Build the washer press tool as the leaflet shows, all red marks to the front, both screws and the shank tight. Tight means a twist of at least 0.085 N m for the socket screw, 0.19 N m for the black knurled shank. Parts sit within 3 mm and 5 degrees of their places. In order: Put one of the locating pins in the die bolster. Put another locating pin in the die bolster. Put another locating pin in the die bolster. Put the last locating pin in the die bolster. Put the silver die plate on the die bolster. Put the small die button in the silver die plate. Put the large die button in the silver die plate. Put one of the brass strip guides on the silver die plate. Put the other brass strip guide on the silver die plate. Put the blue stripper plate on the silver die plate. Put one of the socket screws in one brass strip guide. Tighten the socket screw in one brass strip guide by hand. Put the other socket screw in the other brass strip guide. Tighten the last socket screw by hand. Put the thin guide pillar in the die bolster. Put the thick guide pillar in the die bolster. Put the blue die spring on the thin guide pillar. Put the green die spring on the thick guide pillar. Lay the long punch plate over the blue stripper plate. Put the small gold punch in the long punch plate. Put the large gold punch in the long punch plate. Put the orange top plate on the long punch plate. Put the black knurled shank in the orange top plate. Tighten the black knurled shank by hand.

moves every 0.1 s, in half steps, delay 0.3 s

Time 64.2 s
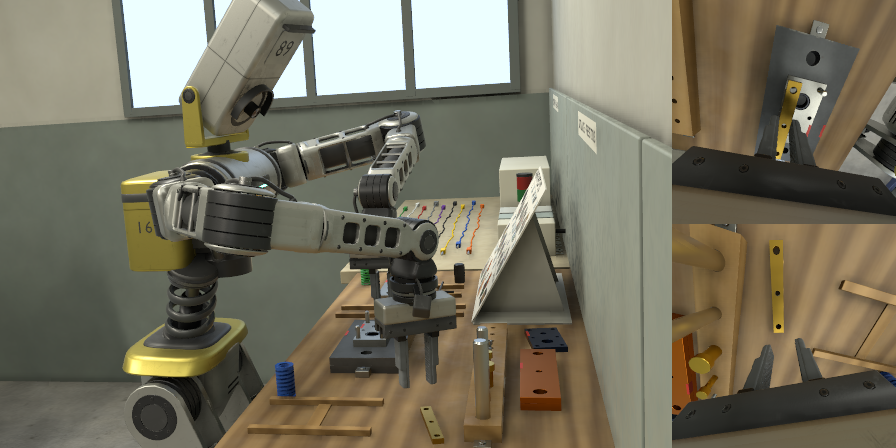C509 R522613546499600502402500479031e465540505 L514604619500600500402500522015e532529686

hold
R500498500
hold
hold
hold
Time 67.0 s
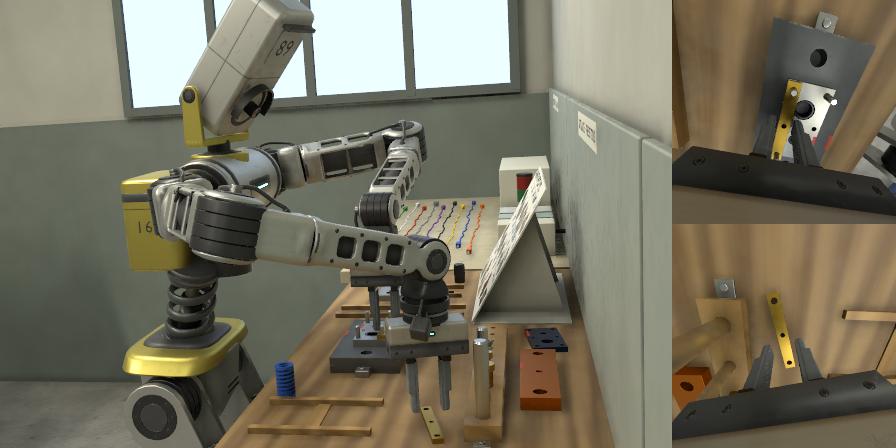C509 R524617535500600500400500496031e463542503 L515612619500600500402500522023e533534685

R500520500 L500468500
R500514500 L500468500
R500508500 L500476500
R500506500 L500486500
hold
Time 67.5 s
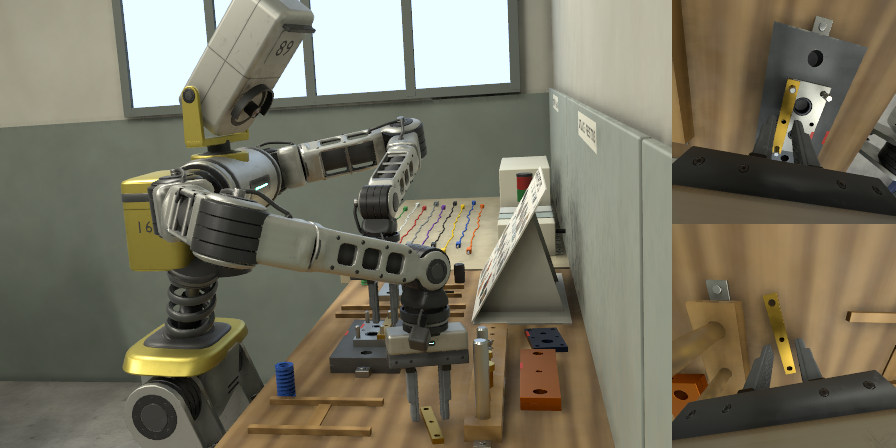C509 R524621535500600500400500497031e463543504 L514608619500600500403500522023e533532685

hold
R499498502500500500469
hold
R500500500
hold
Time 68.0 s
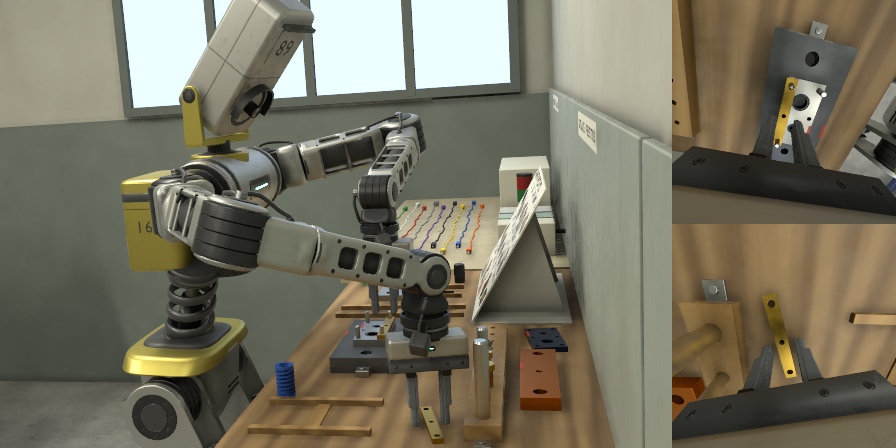C509 R524622534500600500400500497031e463544504 L514604619500600500402500522023e533530686

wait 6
R500494500 L522502500500498500500
R501486503500498500500 L545504500500498500540
R498478515500484500500 L574506500500496500540
R491474532500468500500 L598508498500496500540
R486472555500446500500 L615510498500494500522e502512501
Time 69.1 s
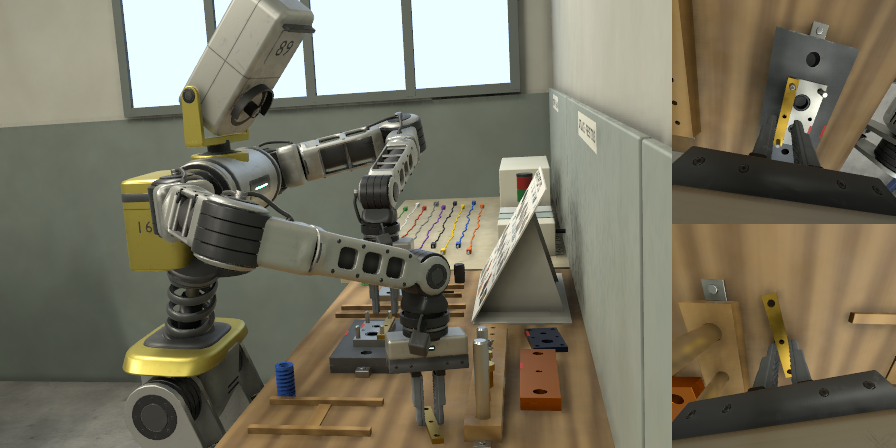C509 R524622535500600500400500497015e463543504 L516604619500600500402500522023e533530686

R483470575500426500500e522482510 L621512499500494500500e503514492
R479468586500414500500e531480515 L623512497498496499500e504518483
R477468592500410500500e536482518 L623514497498496499500
R476468594500408500500e541484521 L624516496500494500500
R477470592500408500500e547486527 L621518496501494498500
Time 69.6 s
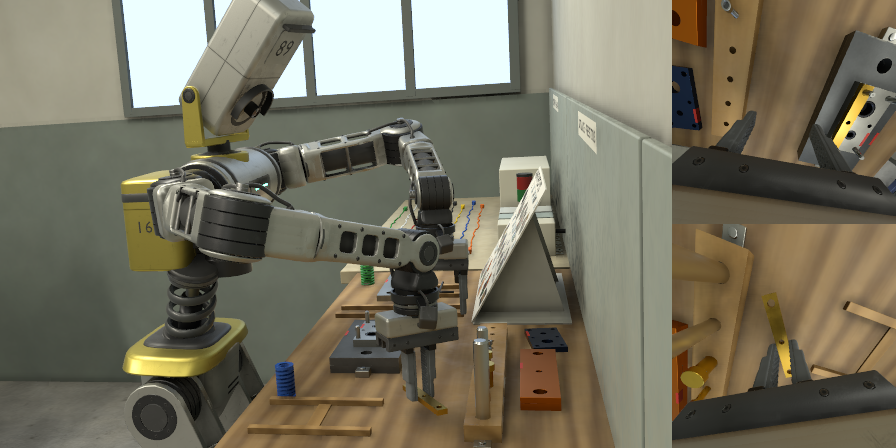C509 R522615546500600500408500460015e466541505 L542607618500600500402500517075e533533688

R479472589500412500500e549486531 L609520496499496497500
R479474586501416503500e552482538 L598522496499496497500
R477476588501414503500 L574526495
R478478590500410500500 L550530496498498499500
R477482592501408498500 L525522497
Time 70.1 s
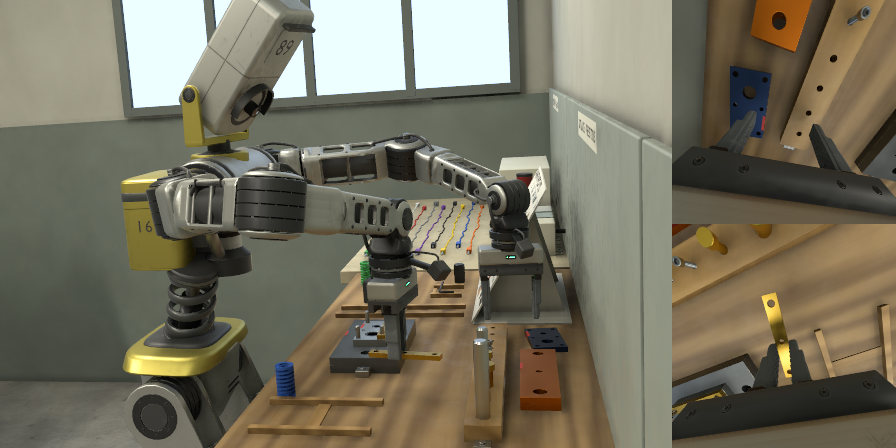C509 R515607570501600500469500405015e477536511 L574611618499600500401499513075e534541676

R477490592502408501500
R477496592502408501500 L501500498501500498500
R479498593500410500500e555494578
R480502587500414500500
R481504578500422500500
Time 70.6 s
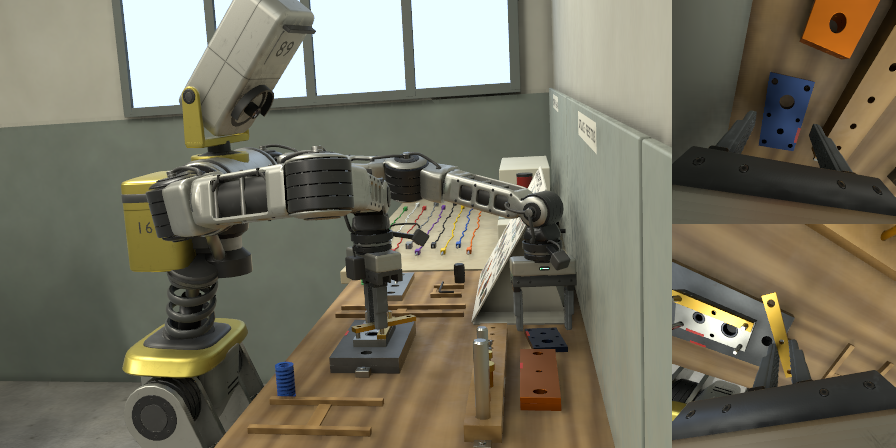C509 R509602594500600500550500413015e493533526 L586617618499600499401499511075e532549664

R484508559502442501500
R490510539503462499500
R497510519503480499500
R498508506500492500500
hold
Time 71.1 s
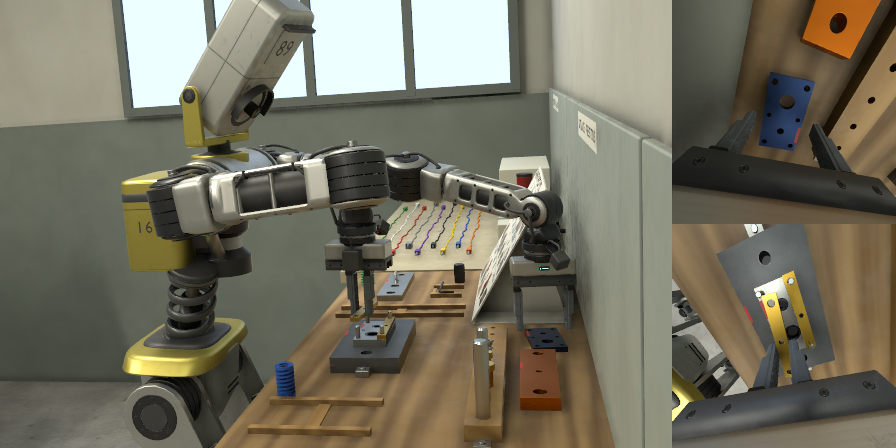C509 R504603616500600499595500468015e504534545 L586617618500600500401500511075e532548663

hold
hold
R501504498
R501510498503502499500
R501512498
R500510500
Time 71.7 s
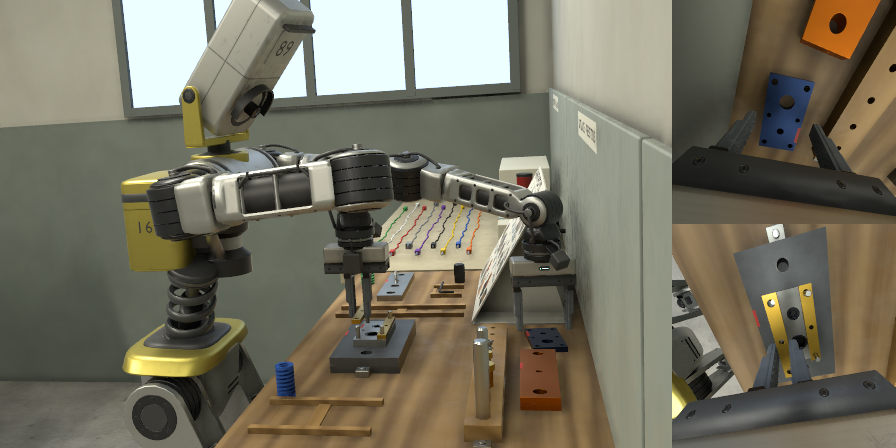C509 R503605618500600500597500478015e505535548 L586617618500600500401500511075e532548663

hold
hold
hold
R500512500
R500524500
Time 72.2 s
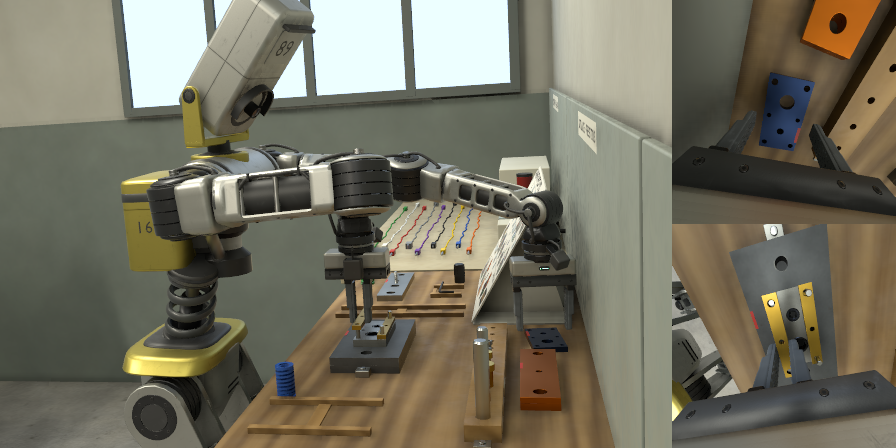C509 R504607618500600501597500477015e505537547 L586617618500600500401500511075e532548663

R499524502
R500516500
hold
hold
hold
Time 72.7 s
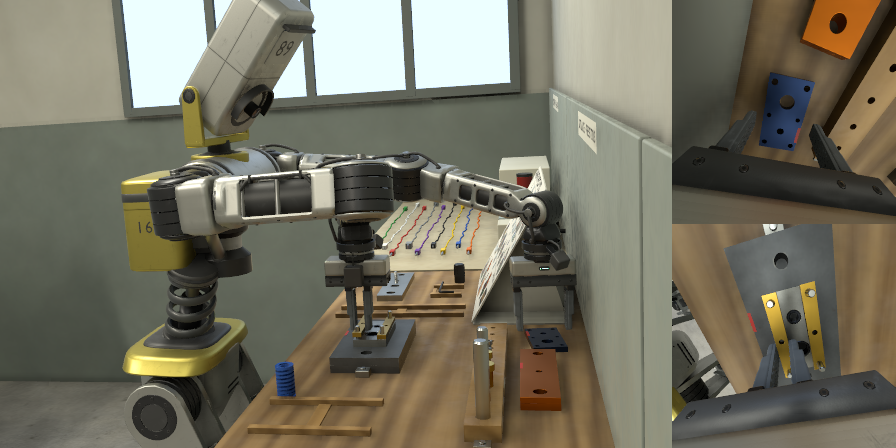C509 R503611618500600501597500477015e506539548 L586617618500600500401500511075e532548663

R500502500500500500510
R500502500500500500508
hold
hold
R499498502 L500502500
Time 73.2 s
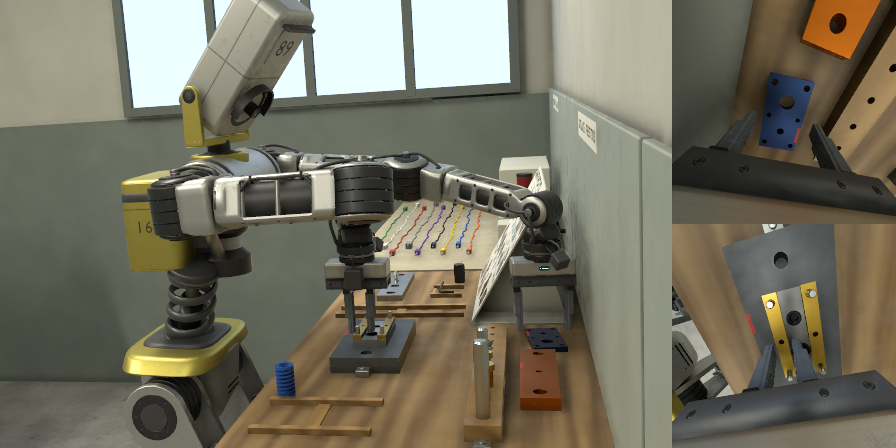C509 R504612618500600501597500477025e506540548 L586617618500600500401500511075e532548663

R499492502 L501510498500498500500
R500484500 L502520497500496500500
R501472498 L501524498
R501466498 L502520501
R500472500 L502514501
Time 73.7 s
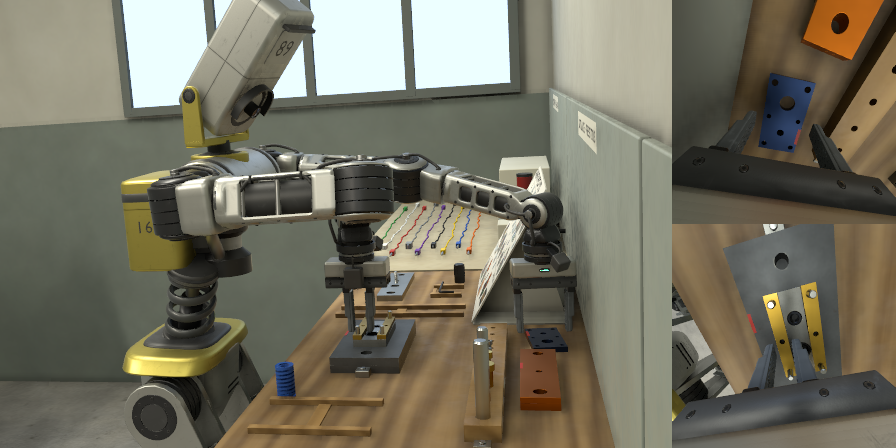C509 R503611618500600501597500477023e506539548 L586618617500600500400500510075e531549663

R500482500 L500508500
R500490500 L500504500
hold
L500500500
L500500500500500500460
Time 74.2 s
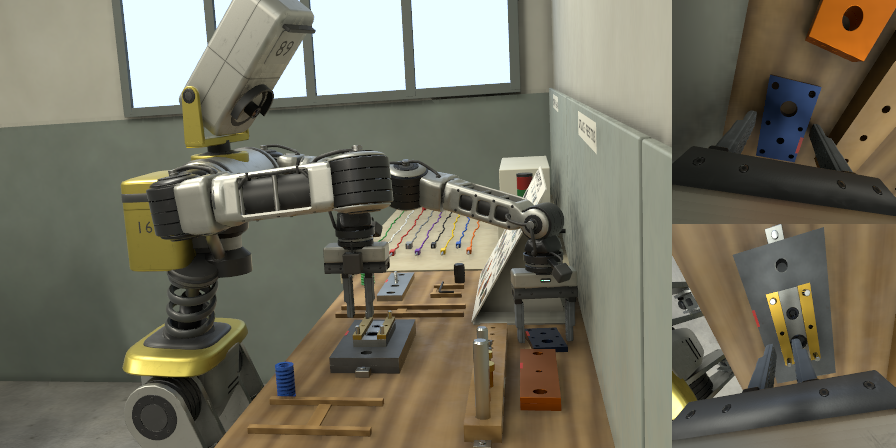C509 R504604618500600501597500477023e505536547 L586622617500600500400500509075e530552661

L500500500500500500460
L500500500500500500460
L500500500500500500490
L500500500500500500490
L500500500500500500490
hold
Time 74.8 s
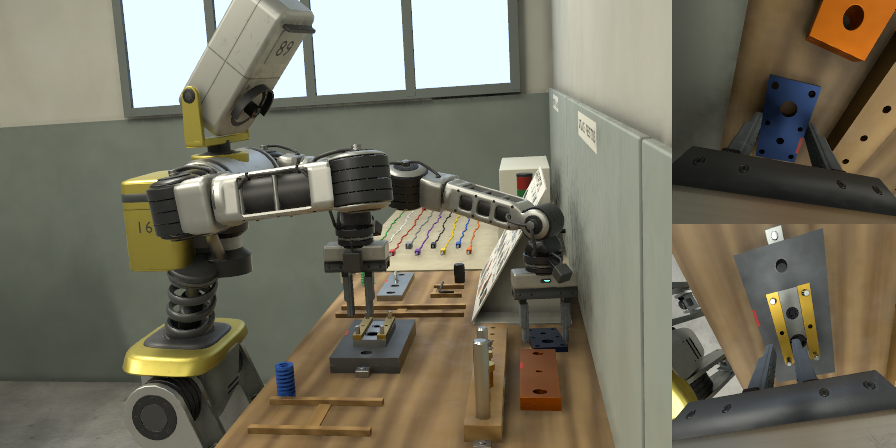C509 R504604618500600501597500477023e505535547 L586622617500600500400500509059e530552661

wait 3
R502496482500502500500 L500484500
R506490461 L498466499
R511484434500504500500 L484450499
R516480415500506500500e453480421 L460446500501502498500
R516478404500508500500e442482413 L434450503
R517478399500508500500 L412458504500504500500
R518476398497506501500 L397464506499506502500
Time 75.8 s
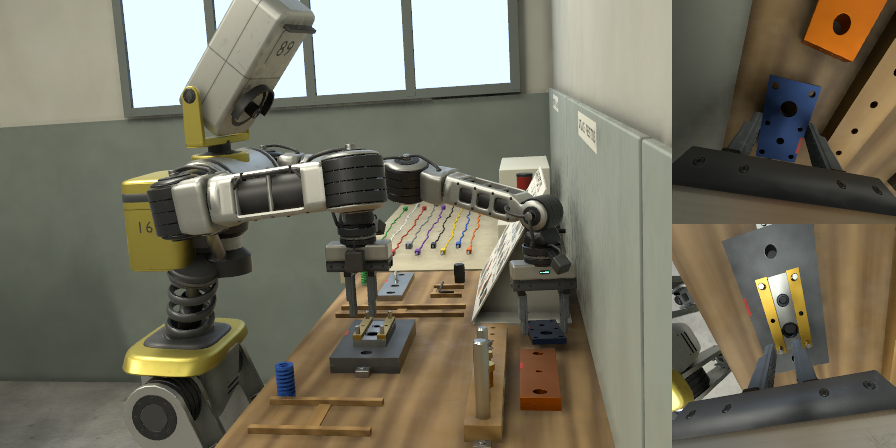C509 R505602610500600501597500475023e501534539 L585617617500600500400500509059e532548664

R519476396497506501500 L390470506499506502500
R520474394498508499500 L387472506499504502500
R518474393500508500500 L386476504502504501500
R517474395499508502500 L386480504502506501500
R519476396497508501500 L386484504499506502500
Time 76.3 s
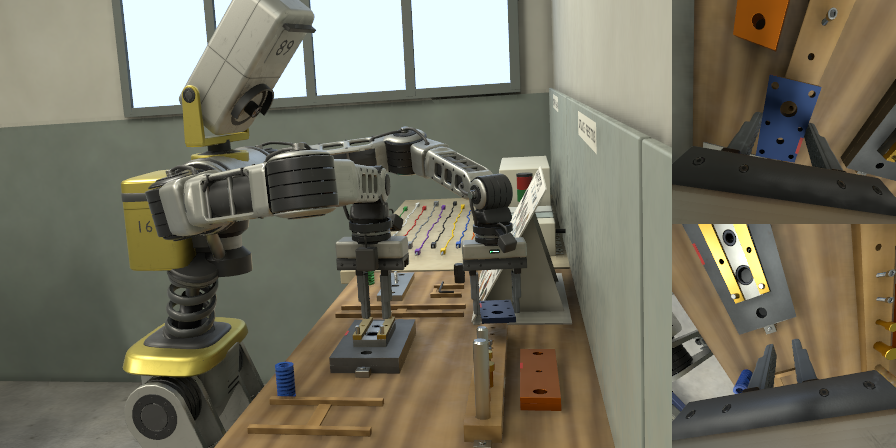C509 R510596584500600501595500469023e483532517 L562607618501600500401501513059e534536683

R519478403498506499500e441498474 L386488504499506502500e496478507
R517480414500506500500 L386492504500506500500e496478495
R511482434 L394498503502504501500e499486487
R506486457497504501500 L408500503501504503500e499490483
R503492481 L431504501499504502500
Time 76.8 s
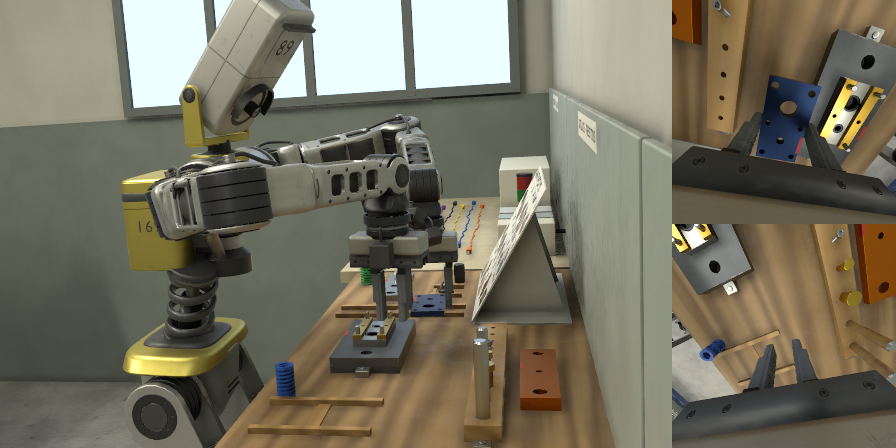C509 R515589556500600501593500462023e464533505 L532603620500600500402500518059e532530690

R502498494 L454506502
L476506501
L493506500
hold
hold
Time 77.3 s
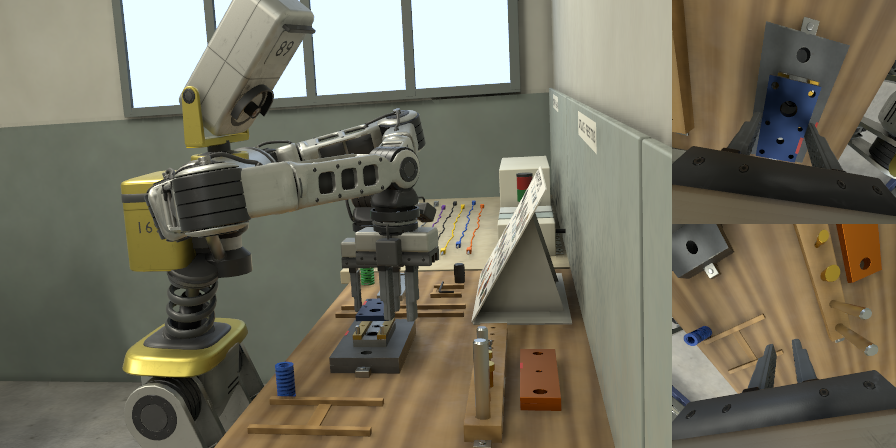C509 R517586545500600500591500460023e459533503 L510604620500600500402500522059e532528686

hold
L499500497
L499504497
L500508500
L500508500
hold
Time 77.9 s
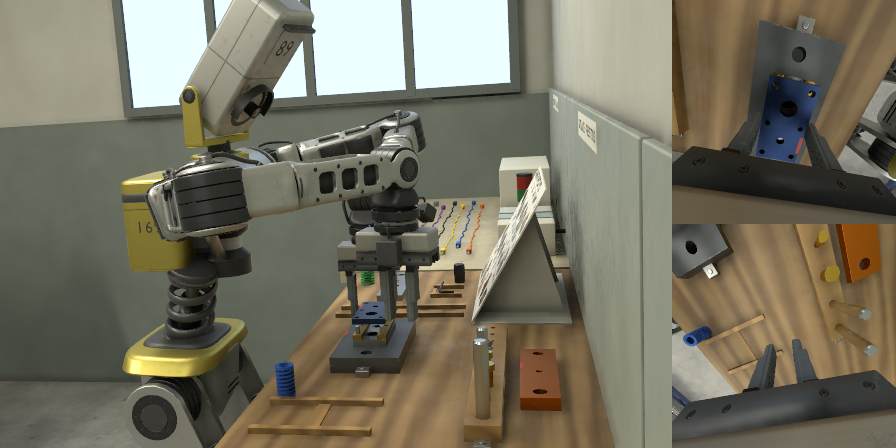C509 R517587545500600500591500460023e459533503 L509605620500600500402500522059e532529685

hold
hold
L500508500500502500500
L500520500
L499516502
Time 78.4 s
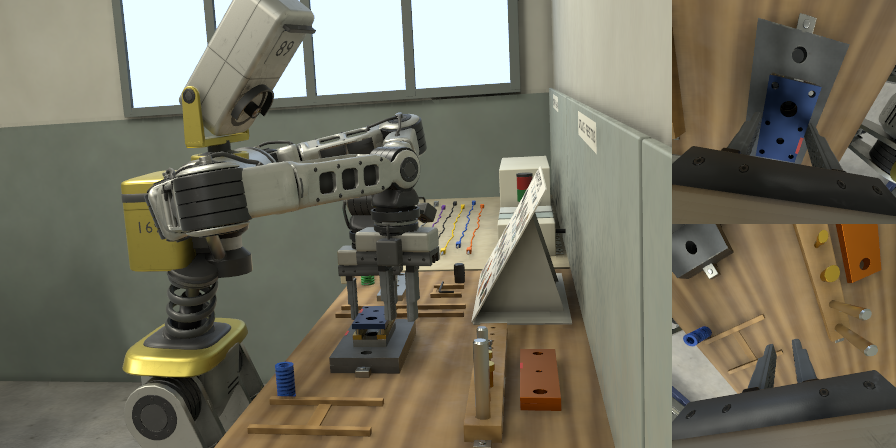C509 R517587545500600500591500460023e459533503 L509607620500600500402500522059e533530685

hold
hold
L500502500500500500510
L500502500500500500507
hold
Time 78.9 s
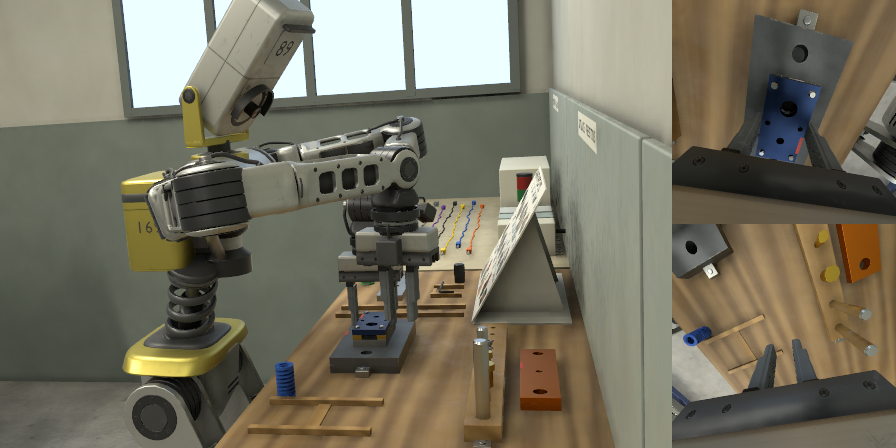C509 R517587545500600500591500460023e459533503 L509610620500600500403500522059e533532684

hold
R507504507500492500500 L500494500
R519510522500476500500 L500482500
R540518542500456500500 L505472510500496500500
R560526562500436500500 L513468527500488500500
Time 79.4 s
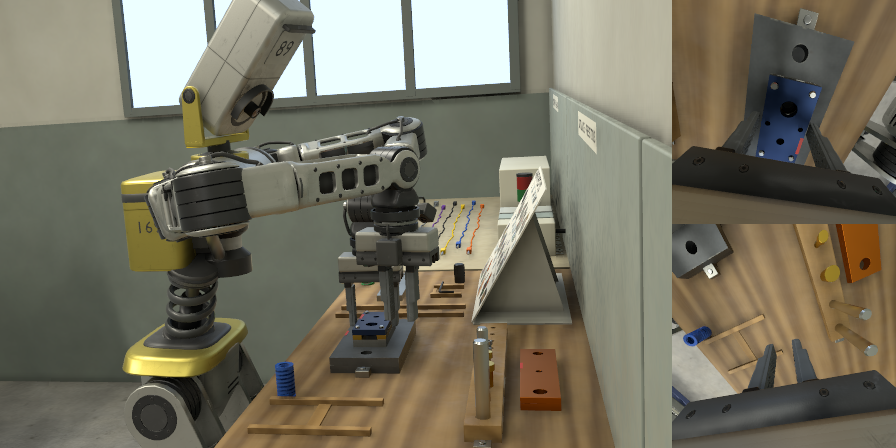C509 R517587546500600500592500460023e459533503 L509610620500600500403500522066e533532684

R574530578500420500500 L525470554500476500500
R578532585500412500500 L536476582500464500500
R580534586500410500500e594508572 L539484603500456500500
R582536588500408500500e589514580 L540490613500452500500
R579534584501412498500e578518583 L535494617502452501500
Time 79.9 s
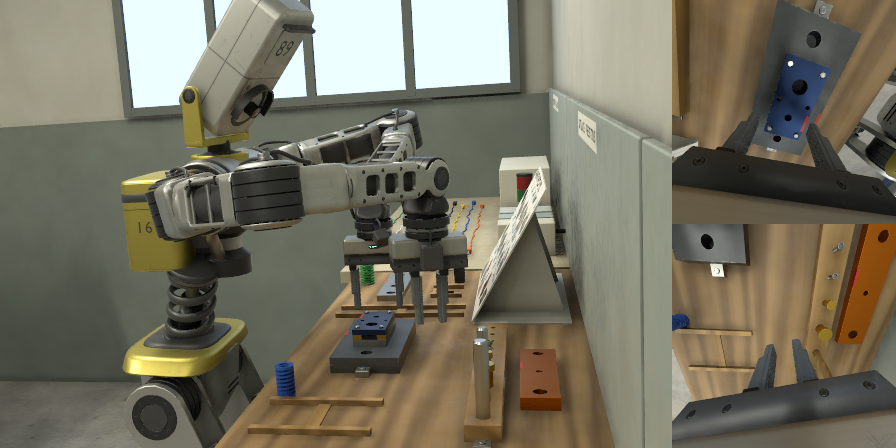C509 R531593560500600500599500513023e475533510 L513603628500600500400500510066e531528693

R572534577501418498500 L531496619502452501500
R558530561501434498500 L524498622500450500500e412520612
R540528542501454498500 L519502623500450500500e401526603
R524522522501474498500 L513504622501450498500
R509516508 L510504622503450499500
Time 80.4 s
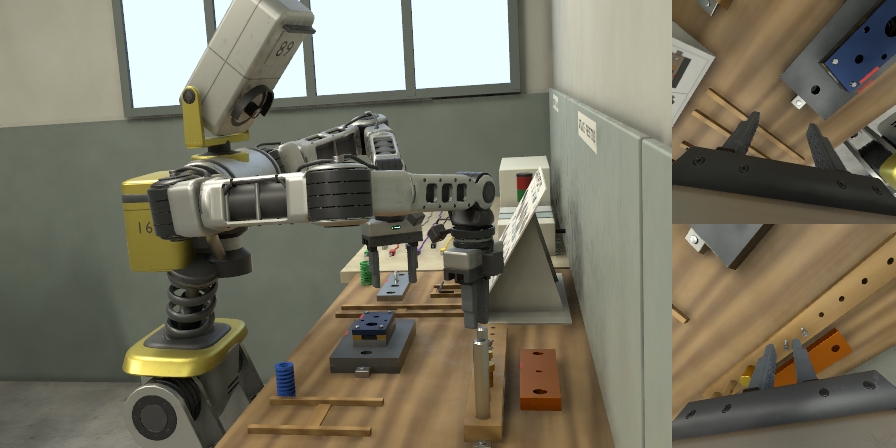C509 R551602582499600500560500580023e497538532 L523600659500600500406499466066e517530726

R502508501 L504506624502452501500
L499506625502452501500
L493506626503452499500
L490508624503452499500
L484508622502454501484
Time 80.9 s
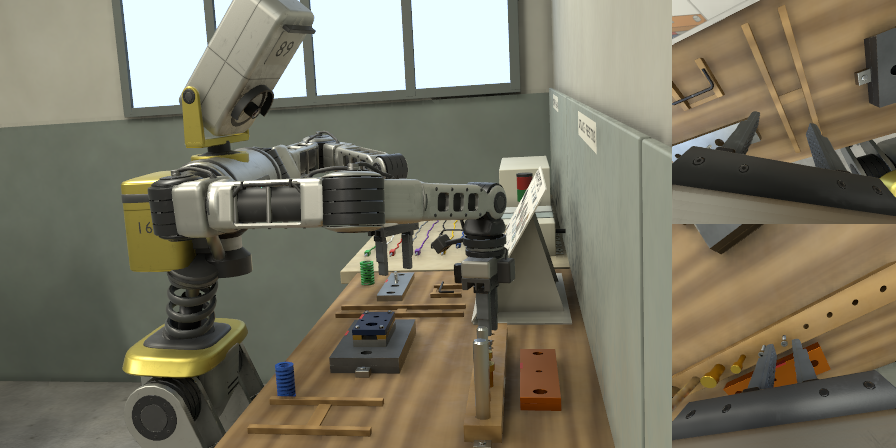C509 R555607587500600500547500588023e502541539 L525602692499600499431499428066e488540750

L478508624500454500500e402546497
L476508624501454498500e408540491
R500502500 L472508622503456499500e425530488
L469506616502458501500e438524486
L468506606502462501500e449520487
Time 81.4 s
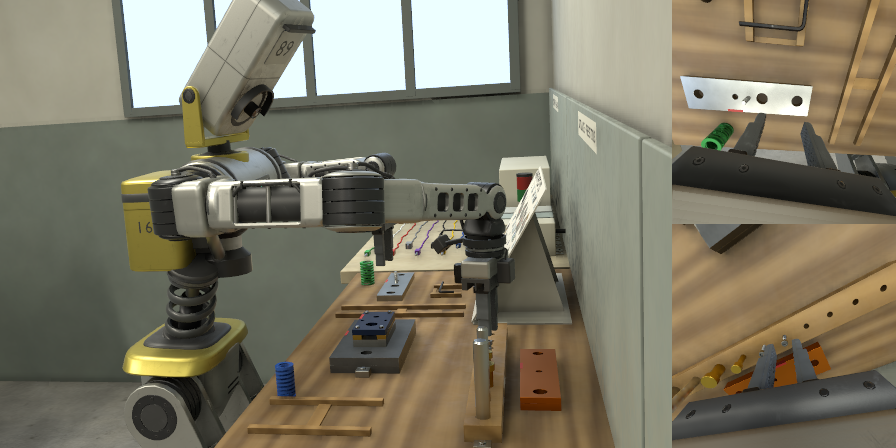C509 R555606587500600501547499588023e502541539 L520604724500600499468499405050e457553755

L474506585502470501500
L481504559503480499500
L491502532503488499500
L496500514
hold
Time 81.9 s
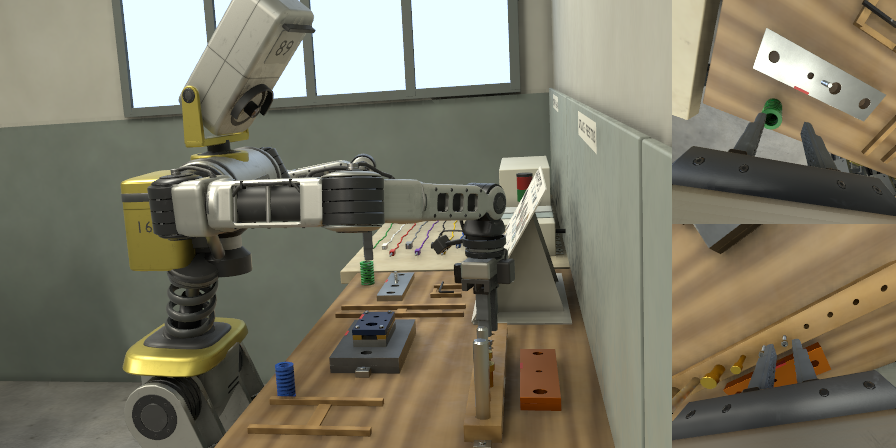C509 R555607587500600500547500588023e502541539 L512605751500600499501499400050e442560752

hold
hold
R502510501
R504520500
R502522501
R500516500
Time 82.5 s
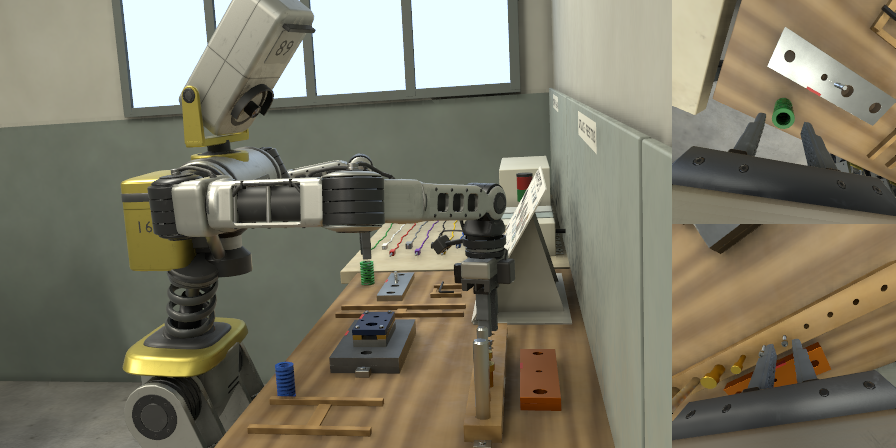C509 R555607587500600500547499588023e502541539 L511605754500600500504500400050e440560752

R500510500
R500506500
hold
R500502500
R500500500500500500477
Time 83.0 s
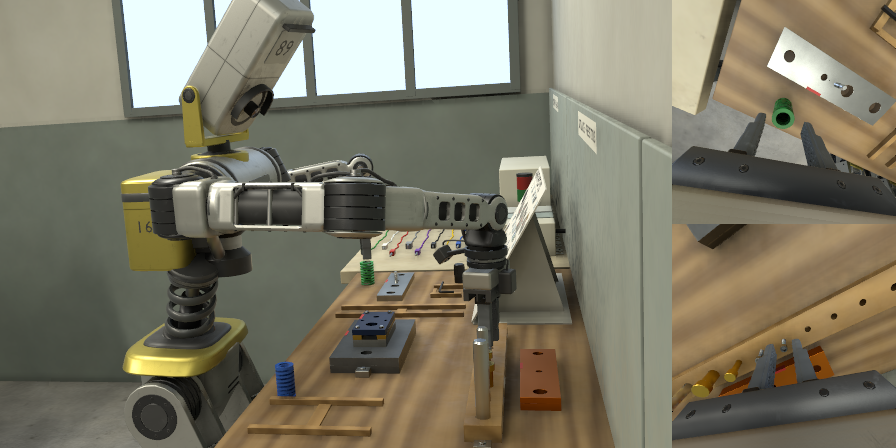C509 R556611587500600500547500588023e502544539 L511605754500600500504500400050e440560752

hold
hold
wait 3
R500476500
R499454502500498500500
R489448510500486500500
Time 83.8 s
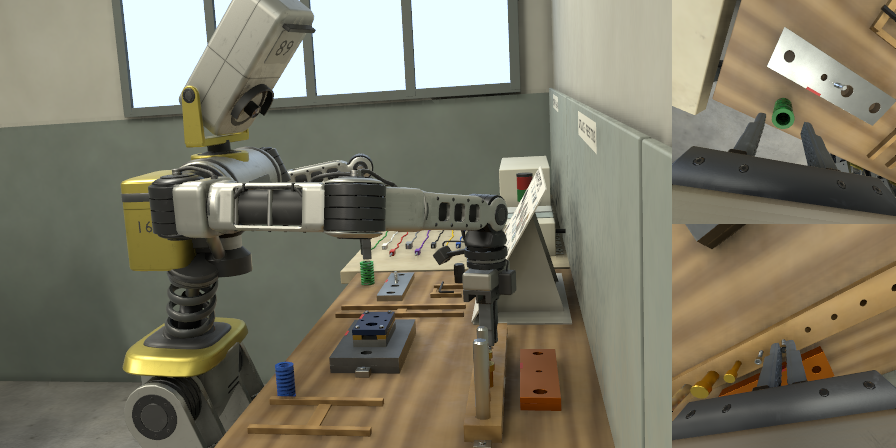C509 R556611587500600500547500588009e502544540 L511605754500600500504500400050e440560752

R475458520499472502500
R458468533499452502500
R443474545500434500500
R433480552500422500500
R430484555500418500500
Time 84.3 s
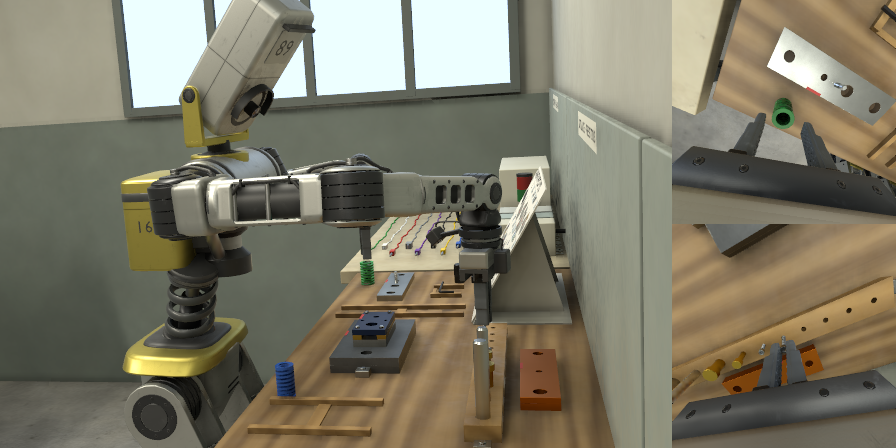C509 R553602589500600500538500593009e502539539 L511605754500600500504500400050e440560752

R429488556501418503500
R429490556501418503500
R429494556499418502500
R430496555500418500500e512494526
R436496549502424501500e510490525
